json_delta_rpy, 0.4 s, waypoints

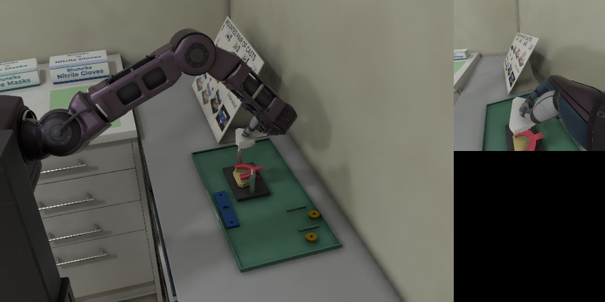R 308 -571 174, 33 55 -77, 88 -48 4, 3, tips 13 29 104, 13 50 105, 5 38 53, -8 35 47, -18 34 43. Base. Camera -825 -430 903, 82 -6 -57, -9 -100 -3

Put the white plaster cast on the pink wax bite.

{"arm": {"position": {"x": -19.0, "y": 6.7, "z": -43.6}, "rotation": {"roll": 0.1, "pitch": 0.0, "yaw": 12.3}, "grip": 0.00, "thumb": {"thumb_x": 1.1, "thumb_y": 11.3, "thumb_z": -3.6}, "index": {"index_x": 1.8, "index_y": -11.1, "index_z": -3.9}, "middle": {"middle_x": 0.0, "middle_y": 0.0, "middle_z": -0.1}, "ring": {"ring_x": -0.2, "ring_y": -0.2, "ring_z": 0.1}, "little": {"little_x": 0.4, "little_y": 0.0, "little_z": -0.1}}, "base": {"forward": 0.0, "left": -0.2, "turn_left": 0.0}}
